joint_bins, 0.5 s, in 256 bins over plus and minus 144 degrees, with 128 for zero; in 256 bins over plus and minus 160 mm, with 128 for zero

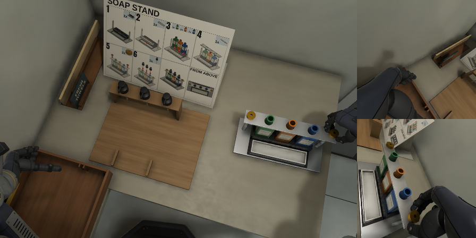R joints 67 65 -63 43 89 -74 -71, 525 -512 146, 0 0 -100, 80 60 0, 23, tips 15 26 125, 24 64 126, 6 64 126, -10 40 66, -21 39 60. L joints 39 -8 6 134 22 -98 44, 340 302 198, 36 -56 -75, -44 -81 39, 96, tips 15 12 123, 21 -106 124, 4 -106 125, -13 -107 122, -28 -104 102. Torso joints 669. Base. Camera 173 -94 1072, 35 5 -94, 11 -99 -1

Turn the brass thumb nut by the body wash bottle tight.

135 120 127 147 107 139 166 13 129 136 127 128 126 126 128 124 127 128 128 124 128 128 125 128 128 128 128 128 128 128 255 128 128 128 128 128 128 128 128 128 128 128 128 128 128 128 129 128 128 128
